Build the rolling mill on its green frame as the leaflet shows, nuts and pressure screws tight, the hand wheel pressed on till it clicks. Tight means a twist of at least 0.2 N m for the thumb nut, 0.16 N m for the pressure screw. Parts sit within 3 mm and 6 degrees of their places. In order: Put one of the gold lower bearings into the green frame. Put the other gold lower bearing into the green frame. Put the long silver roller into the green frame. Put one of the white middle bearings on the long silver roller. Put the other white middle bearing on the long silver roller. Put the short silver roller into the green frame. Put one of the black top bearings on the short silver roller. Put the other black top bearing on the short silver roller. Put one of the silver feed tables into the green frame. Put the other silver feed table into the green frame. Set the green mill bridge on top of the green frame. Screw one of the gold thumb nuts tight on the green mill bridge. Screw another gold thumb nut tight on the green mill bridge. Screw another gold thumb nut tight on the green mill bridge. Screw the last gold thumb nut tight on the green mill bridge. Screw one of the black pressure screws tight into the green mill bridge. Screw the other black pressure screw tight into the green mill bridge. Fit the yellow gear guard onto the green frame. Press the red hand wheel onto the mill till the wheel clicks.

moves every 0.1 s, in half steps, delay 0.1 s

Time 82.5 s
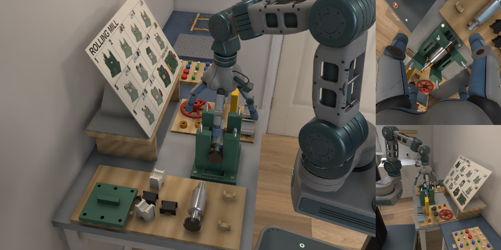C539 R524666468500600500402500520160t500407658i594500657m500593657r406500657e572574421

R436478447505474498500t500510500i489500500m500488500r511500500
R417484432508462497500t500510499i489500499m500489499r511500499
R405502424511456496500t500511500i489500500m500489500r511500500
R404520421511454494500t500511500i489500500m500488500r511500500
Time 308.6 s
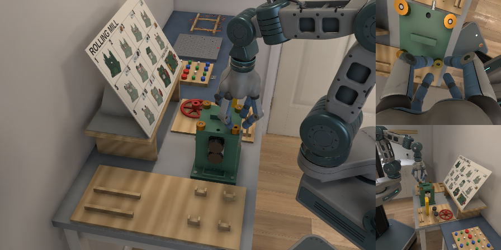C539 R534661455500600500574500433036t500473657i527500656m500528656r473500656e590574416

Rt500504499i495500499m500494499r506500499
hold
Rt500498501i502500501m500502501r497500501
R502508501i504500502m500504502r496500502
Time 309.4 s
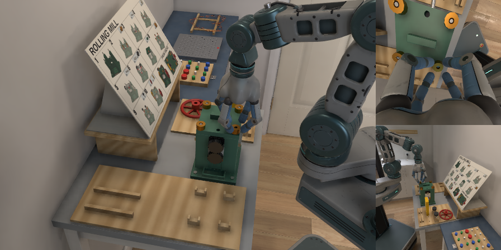C539 R534666455500600500574500433033t500474657i526500657m500526657r474500657e589574417

R500512500
hold
R502500501
Rt500504500i496500500m500496500r505500500
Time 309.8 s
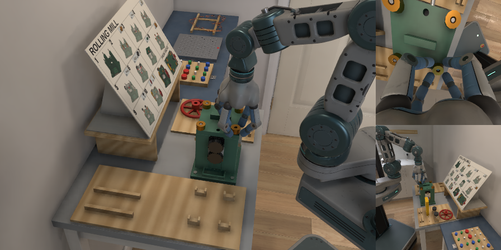C539 R534669455500600500574500433033t500474657i526500657m500526657r474500657e588574418

hold
Rt500504500i496500500m500496500r505500500
Rt500504500i496500500m500496500r505500500
Rt500499500i496500500m500496500r499500500
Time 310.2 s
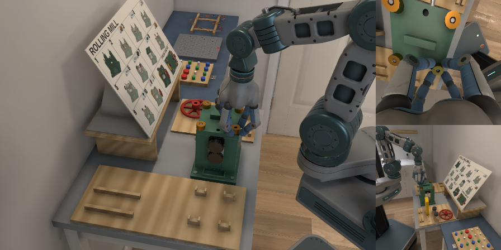C539 R534669455500600500574500433026t500478657i523500657m500523657r477500658e588574418

Ri496500500m500496500
Rt500501500i501500500m500499500r502500499
Rt500504499i496500498m500496498r508500498
Rr507500498
Rm500495498
Rt500503499i495500498m500495498r506500498
hold
Rr506500497
R500500500500508500500i496500498
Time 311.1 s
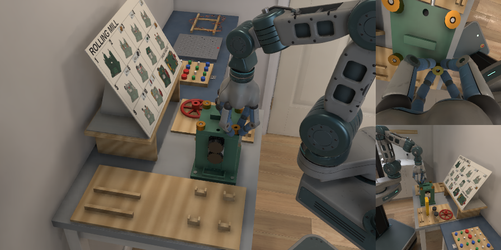C539 R534669455500600500574500433022t500479657i520500657m500520657r479500658e588574418

R500500500500550500500
R500500500500596500500
R500500500500618500500
R499500502500622500500t500504498i495500498m500494497r507500497e489498486
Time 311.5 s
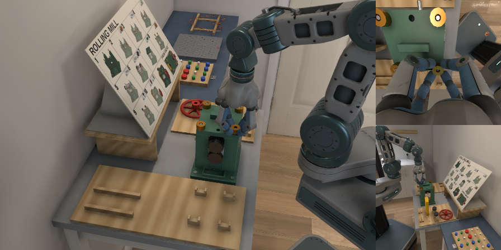C539 R534669455500600500546500411022t500479657i520500657m500520657r479500657e588574417

R499500502500622500500t500505498i494500498r508500497
R499500502500622500500i494500497m501493496r509500496
R499500502500622500500m501493497
R501500503500622500500m501493497
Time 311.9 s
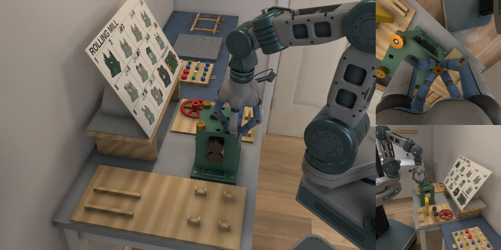C539 R534669454500600500460500408022t500480657i520500657m500520657r479500657e586573415

R501498503500624500500i494501497m501493497r508501497
R501498503500624500500
R501500503500622500500
R501500503500622500500
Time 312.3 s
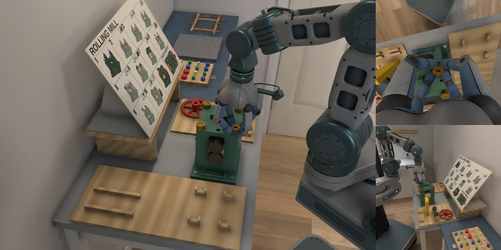C539 R534669454500600500407500464022t500480657i520500657m500520657r479500657e585573414

R503498503500622500500
R503498503500622500500
R503498503500624500500i493501497m501493497r508501496
R503498503500624500500i493501497m501493497r508501497
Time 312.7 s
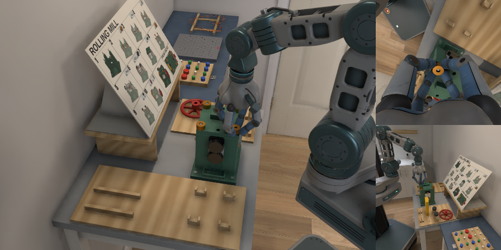C539 R533669455500600500419500559022t500480657i520500657m500520657r480500657e585573413

R504498502500622500500i493501497m501493497r507501497
R502498501500622500500i493501497m501493497r507501497
R502498501499622502500i493501497m501493497r507501497
R502498501499622502500i493501497m502493497r507501497
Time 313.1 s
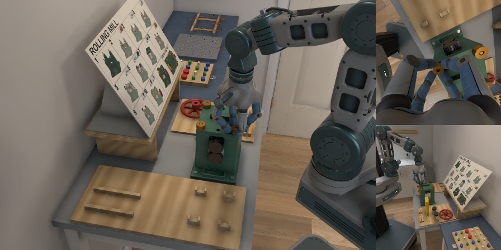C539 R533669455500600500496500600022t500479657i520500657m500520657r480500657e584574413

R502498501500622500500i493501497m502493497r507501497
R502498501500622500500i493501497m502493497r507501497
R502498501500622500500i493501497m502493497r507501497
R502498501500624500500t500503499i495501498m501495498r506501498
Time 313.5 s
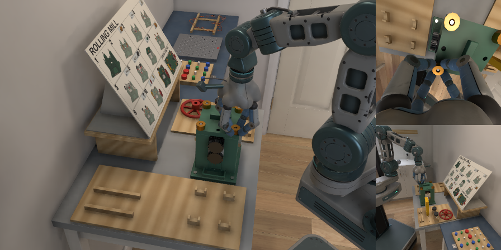C539 R534669455500600500576500565021t500479657i520500657m500520657r479500657e584574413

R502498501500624500500t500501499i498500499m500498499r502500499
R502498501500606500500t500499500i501500500m500501500r499500500
R500498500500522500500t500497500i503500500m500503500r497500500
R500498500500434500500t500498500e498502495
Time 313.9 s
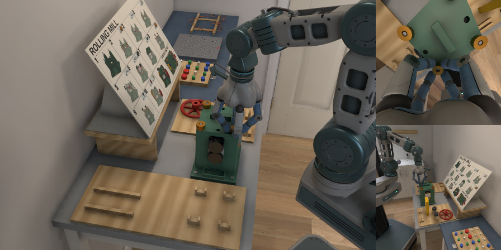C539 R534669455500600500599500485023t500478657i521500657m500521657r478500658e584574412

R500500500500388500500
R501500498502380501500m500501500
R500500500502380501500i501500500m500501500
R500500500500378500500m500501500
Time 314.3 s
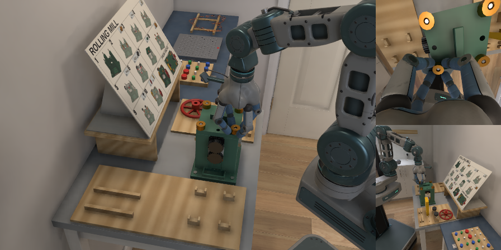C539 R534669455500600500593500538028t500476657i523500657m500523657r476500658e584574412

R500500500500378500500m500501500
R502502501501380498500
R500500500500380500500t500499500
R500500500500380500500
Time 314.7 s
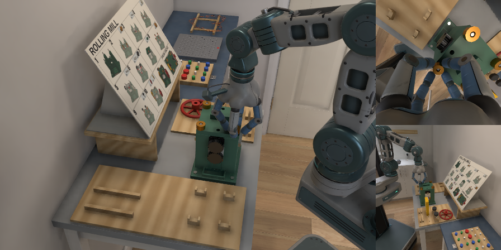C539 R534669455500600500519500598029t500476657i524500657m500524657r476500658e584574412

R501500503500380500500i501500500
R499500502500380500500e496500498
R500500500501380498500
R501500498501380498500
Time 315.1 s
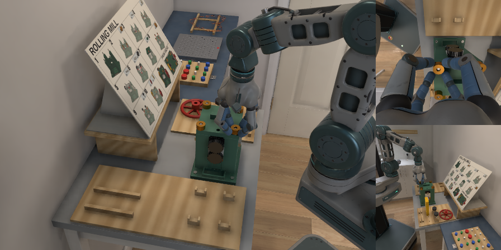C539 R534669455499600500436500577030t500475657i524500657m500524657r476500658e584573413

R500500500500380500500
R500500500500380500500
R500498500500380500500
R500500500501380498500
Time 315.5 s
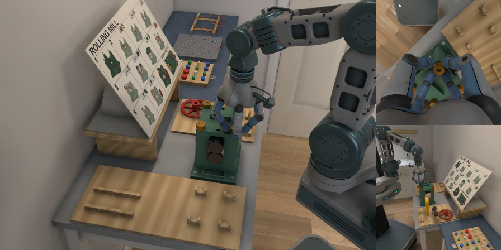C539 R534669455499600500400499499030t500475657i525500657m500524657r476500658e585573413

R499500502500380500500
R500500500500380500500
R502500501500380500500e502502501
R502500501500380500500
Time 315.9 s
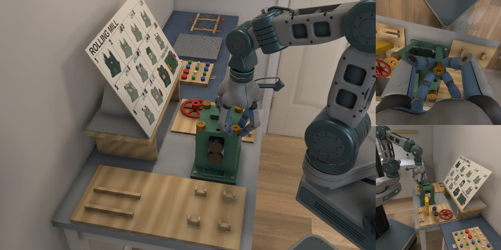C539 R534669455500600500437500422030t500475657i525500657m500524657r476500658e586573415

R501500498500378500500
R500500500500378500500t500505500i496500500m500496500r506500499
R499500502500380500500
R500498500500388500500t500505500m500496500r505500500
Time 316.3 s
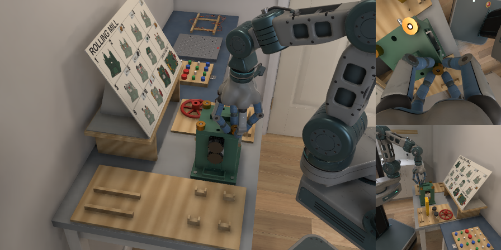C539 R534669455500600500521500402028t500476657i524500657m500523657r477500658e587574416

R502500501500430500500t500505500i496500501m500501500r499500500e502500501
R502500501500474500500t500500499
Rt500499500i495500500
Rt500504498i497500498m500495498r507500497
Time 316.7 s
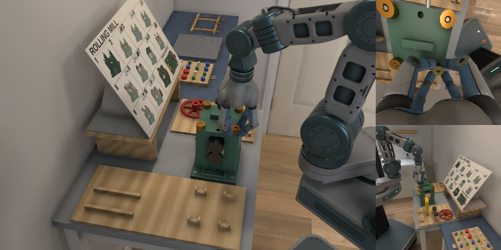C539 R534669455500600500568500427024t500480658i520500658m500523658r477500658e587574417

Rt500507497i495500496m500492497r510500496
R501500498500528500500t500506498i496500497m500494498r509500497
R500500500500574500500r507500498
R500498500500608500500i495500498
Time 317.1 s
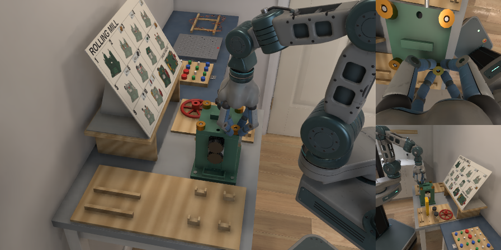C539 R534669455500600500562500422021t500481657i519500657m500521657r479500658e587574417

R500500500500620500500i494500498m500494498r508500497
R500500500500622500500t500506498i493500497m500493497r509500496
R500500500500624500500m500492497
R500500500500624500500
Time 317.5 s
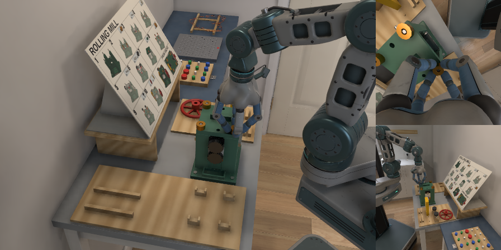C539 R534669455500600500484500401021t500481658i519500657m500521657r479500658e586574415

R500500500500622500500
R499500502500622500500
R499500502500622500500
R499500502500622500500
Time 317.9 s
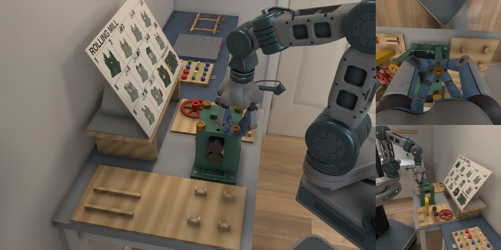C539 R534669455500600500413500451021t500481658i519500657m500521657r479500658e586574414

R501500503500622500500
R501500503500624500500
R500500504500624500500
R500500504500622500500
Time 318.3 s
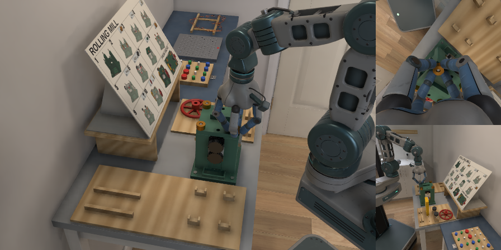C539 R534669454500600500407500538021t500481658i520500657m500521657r479500658e585574413

R503500503500622500500
R503500503500624500500
R503500503500624500500
R503500503500622500500
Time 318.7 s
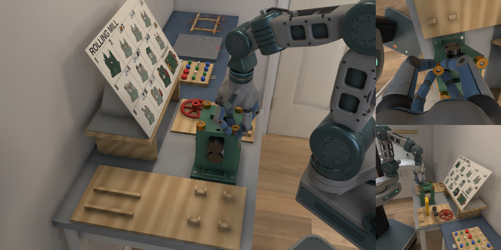C539 R533669454500600500472500596021t500481658i520500657m500521657r480500658e584574413

R503500503500622500500
R503500503500624500500
R504500502502624501500
R504500502502622501500
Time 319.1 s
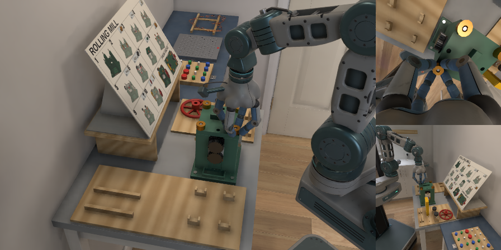C539 R533669455500600500557500582021t500481658i520500657m500520657r479500658e584574413

R504500502500622500500t500506497i493499497r508499497
R504500502500622500500t500503498i496500498m500496498r504499498
R502500501500622500500t500501500i501500500m500501500r501500500
R502500501500570500500t500498500i502500500m500502500r498500500
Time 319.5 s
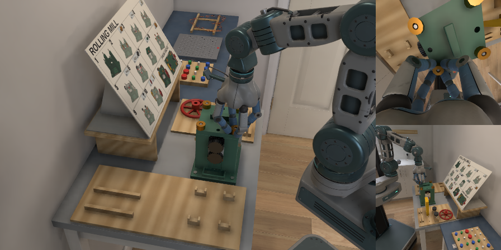C539 R533669455500600500600500507021t500480658i520500657m500520657r479500658e584574412

R502500501500474500500t500496500i504500500m500504500r496500500
R502500501500404500500t500496500i504500500m500504500e498502495
R500500500500380500500i502500500m500501500
R501500498500378500500t500498500i501500500
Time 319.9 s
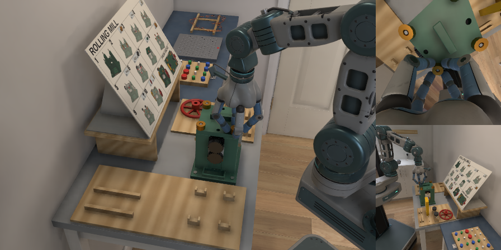C539 R534669455500600500600500498027t500477658i522500657m500523657r476500658e584574412

R499500502500378500500
R500500500500376500500
R501500498500376500500t500500499m500501500
R500500500500378500500
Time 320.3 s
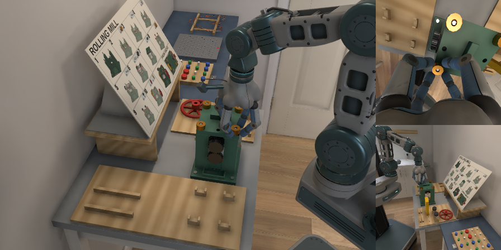C539 R534669455500600500555500583030t500475658i524500657m500524657r475500658e584574412

R499500502500378500500t500501500r501500499
R500500500500378500500
R502500501500378500500
R500500500500378500500e498500499
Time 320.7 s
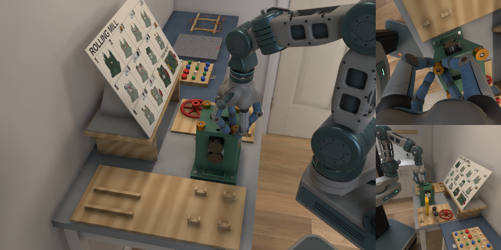C539 R534669455500600500469500595030t500475658i524500657m500525657r476500657e584574413

R500500500500378500500
R501500498500378500500
R499500502500378500500
R501500503500378500500
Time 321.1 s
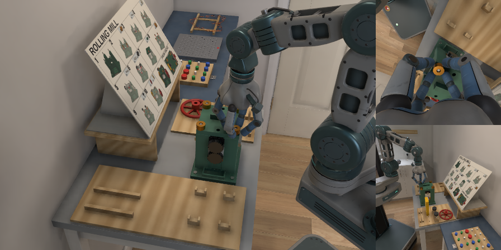C539 R534669454500600500406500535030t500476658i524500657m500525657r476500657e584574413

R501500498501378498500
R500500500500378500500
R500500500500378500500e500500500
R501500503500378500500
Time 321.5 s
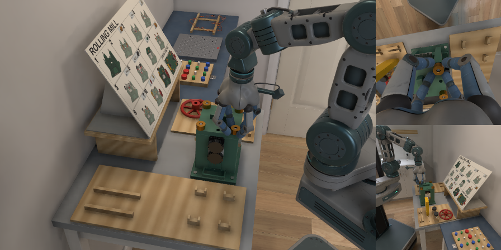C539 R534669455500600500414500449030t500476658i524500657m500525657r476500657e585574415

R501498498502378501500
R500500500500378500500
R500500500500378500500
R500500500500378500500t500506500i495500500m500496500r504500500
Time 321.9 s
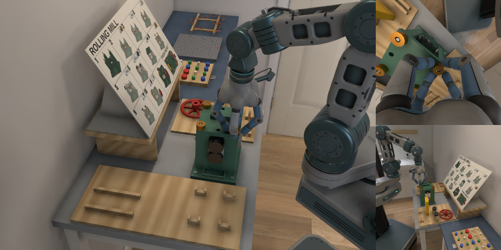C539 R534669455500600500486500401030t500476658i524500657m500525657r476500657e586574415

R499500502500378500500e505500504
R502500501500406500500t500506499i495500500m500496500r504500500
R501500498500452500500t500500499i495500500m500500501r499500500
Rt500503499i498500499m500498499r502500499
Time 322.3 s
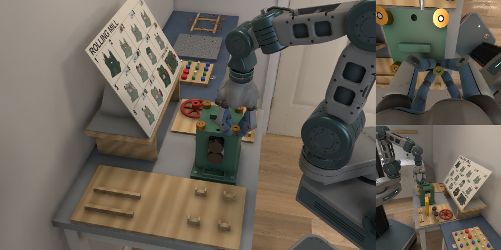C539 R534669455500600500559500419023t500480658i521500658m500522658r478500658e587574417

Rt500506498i494500497m500493497r507500497
Ri496500497m500494497r507500497
R500500500500510500500i495500497
R500498500500550500500i494500497m500494497r507500497
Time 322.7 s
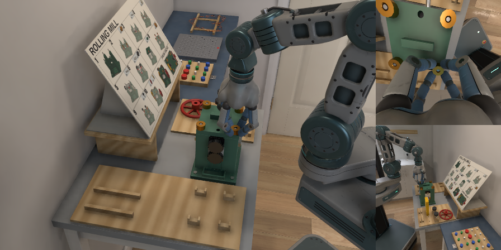C539 R534669455500600500568500427021t500480658i519500657m500521657r479500657e587574417

R500498500500594500500i495500498m500495498r506500498
R500500500500618500500i494500498
R500500500500622500500t500506497i494500497m500494497r507500497
R500498500500622500500i493500497
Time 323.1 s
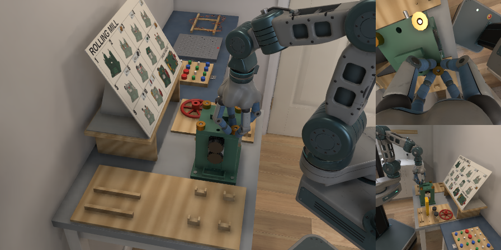C539 R534669455500600500517500402021t500481658i519500657m500521657r479500657e586574416

R500498500500622500500
R500500500500624500500
R499500502500624500500
R499498502500622500500
